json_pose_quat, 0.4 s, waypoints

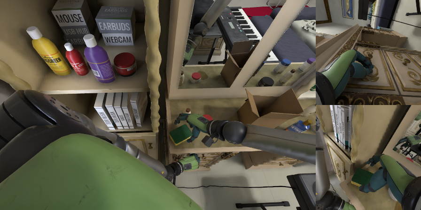R 367 119 834, -29 26 -92, 37 92 14, 78, tips 15 0 124, 24 93 125, 6 93 125, -10 40 66, -22 40 59. L 394 15 549, 73 16 -66, -48 82 -32, 0, tips 15 -43 124, 24 -51 125, 7 -51 125, -10 -41 60, -21 -40 55. Camera 103 45 1438, 41 34 -84, 64 -77 0
{"right": {"position": [0.367, 0.119, 0.834], "rotation": [0.171, -0.173, -0.964, -0.102], "gripper": 0.078, "thumb": [0.015, 0.000, 0.124], "index": [0.024, 0.093, 0.125], "middle": [0.006, 0.093, 0.125], "ring": [-0.010, 0.040, 0.066], "little": [-0.022, 0.040, 0.059]}, "left": {"position": [0.394, 0.015, 0.549], "rotation": [0.407, -0.299, 0.862, -0.047], "gripper": 0.000, "thumb": [0.015, -0.043, 0.124], "index": [0.024, -0.051, 0.125], "middle": [0.007, -0.051, 0.125], "ring": [-0.010, -0.041, 0.060], "little": [-0.021, -0.040, 0.055]}}

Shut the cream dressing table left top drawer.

{"right": {"position": [0.368, 0.118, 0.830], "rotation": [0.170, -0.174, -0.964, -0.103], "thumb": [0.015, 0.001, 0.124], "ring": [-0.010, 0.041, 0.064], "little": [-0.021, 0.040, 0.059]}, "left": {"position": [0.392, 0.014, 0.548], "rotation": [0.409, -0.298, 0.862, -0.044], "thumb": [0.015, -0.046, 0.123], "index": [0.023, -0.048, 0.124], "middle": [0.006, -0.049, 0.124]}}
